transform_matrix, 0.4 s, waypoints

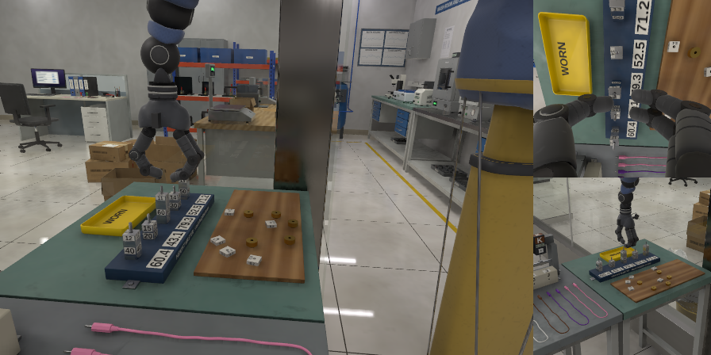R -108 -970 135, 0 -1 -100, 22 98 -1, 24, tips 0 -24 158, 15 23 160, -15 23 160. Base. Camera 629 -837 373, -94 12 -31, 12 99 3
matrix: -0.977 0.215 -0.003 -0.108 0.215 0.977 -0.009 -0.970 0.001 -0.009 -1.000 0.135; gripper: 0.024; thumb: 0.000 -0.024 0.158; index: 0.015 0.023 0.160; middle: -0.015 0.023 0.160
base: 0.000 0.000 0.000

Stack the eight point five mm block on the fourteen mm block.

matrix: -0.769 0.639 0.000 -0.106 0.639 0.769 -0.003 -0.877 -0.002 -0.003 -1.000 0.124; thumb: 0.000 -0.024 0.159
